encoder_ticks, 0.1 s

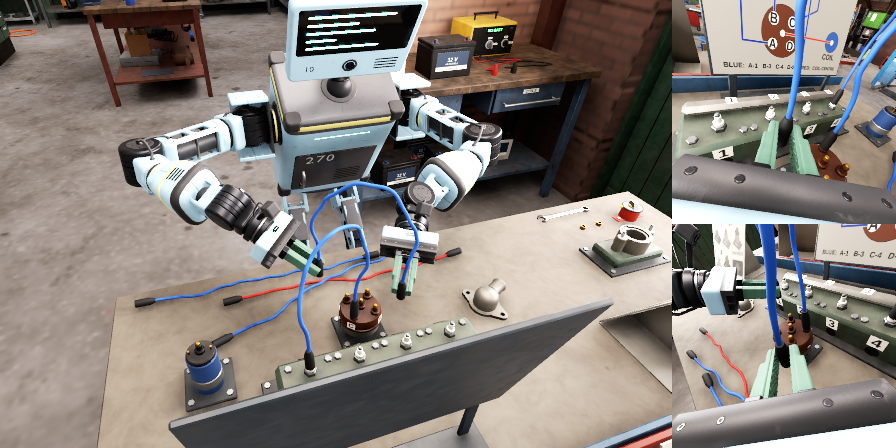R joints 133 59 -97 99 -61 32 -26, 639 -205 140, 53 70 -47, 80 -60 -1, 15. L joints 127 14 -96 78 -150 35 71, 741 -62 137, 82 -49 -31, -51 -86 0, 16. Torso joints 319. Camera 1239 -351 717, -76 24 -61, 30 96 0
3559,2724,944,3175,1348,2408,1749,15,3493,2203,952,2934,347,2446,2857,16,319

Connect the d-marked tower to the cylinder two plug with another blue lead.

3587,2712,904,3175,1357,2381,1751,0,3496,2190,945,2913,341,2436,2866,0,315
